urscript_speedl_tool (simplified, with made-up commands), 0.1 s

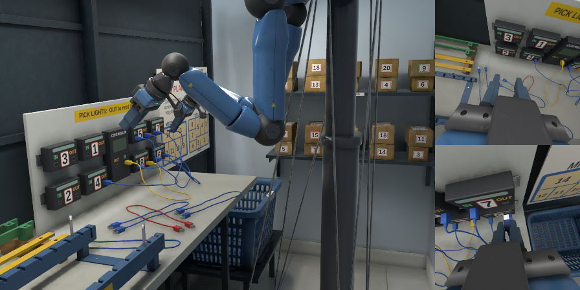R -201 270 1886, -57 80 19, 33 1 94, 15. L -262 162 1225, -66 71 23, 33 0 94, 34. Base. Camera 495, 0 19 98, 100 3 0

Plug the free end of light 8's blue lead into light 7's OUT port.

right: speedl(in_tool([0.014, 0.001, 0.010, 0.00, 0.00, 0.00]), a=5)
right: rq_move(255)
left: speedl(in_tool([0.000, 0.000, 0.000, 0.00, 0.00, 0.00]), a=5)
left: rq_move(163)
set_base([0.000, 0.000, 0.00])
